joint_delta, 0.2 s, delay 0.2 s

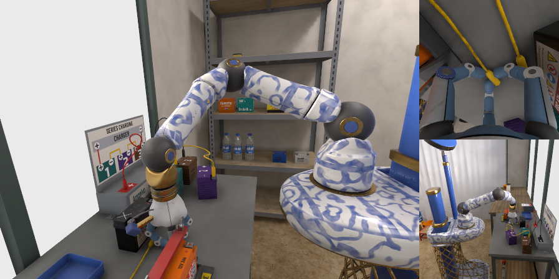R joints 23 63 57 98 117 -60 -52, 518 124 -1, -4 -5 -100, 37 -93 3, 16, tips 0 -16 132, 15 8 132, -14 8 133. Torso joints 518. Base. Camera 392 566 393, 5 -97 -26, -100 -4 -4

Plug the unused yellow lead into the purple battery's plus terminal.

R500500499500501498500484t500507495i488493492m513493491 B500500500
